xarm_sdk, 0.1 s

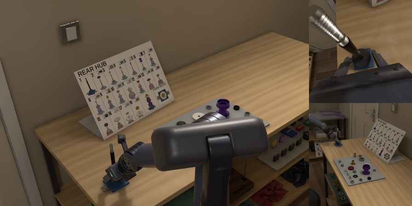R 510 42 49, 65 5 -76, 8 -100 1, 68. Base. Camera -343 462 938, 69 -48 -54, -60 -80 -4
arm.set_servo_cartesian([510.5, 41.5, 49.2, 179.5, -40.4, 4.9])
arm.set_gripper_position(527)
base.move(0.0, 0.0, 0.0)

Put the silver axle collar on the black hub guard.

arm.set_servo_cartesian([485.2, 38.9, 68.4, 179.5, -40.4, 4.9])
arm.set_gripper_position(531)
base.move(0.0, 0.1, 0.0)
